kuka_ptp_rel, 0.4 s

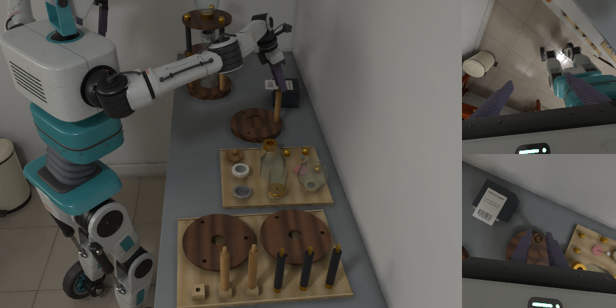R joints 102 26 -111 52 -88 73 -124, 692 -305 187, 30 -17 -94, -49 -87 0, 34. L joints 129 58 -98 116 -46 111 -115, 284 250 345, -26 0 -97, 0 -100 0, 128. Torso joints 397. Base. Camera -470 -1097 984, 58 52 -63, 67 -74 0

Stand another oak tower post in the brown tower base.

R: PTP_REL {A1 6.47, A2 7.07, A3 -0.58, A4 11.01, A5 -0.97, A6 5.47, A7 9.39}
